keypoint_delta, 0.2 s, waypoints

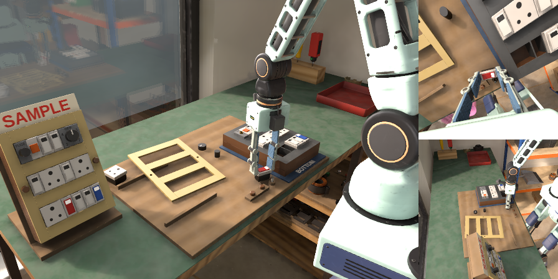R 157 551 854, 0 100 0, 89 0 46, 43. Base. Camera 611, 1 49 87, 100 -2 0

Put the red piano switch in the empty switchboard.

R501456500505500503493500497 B500500500
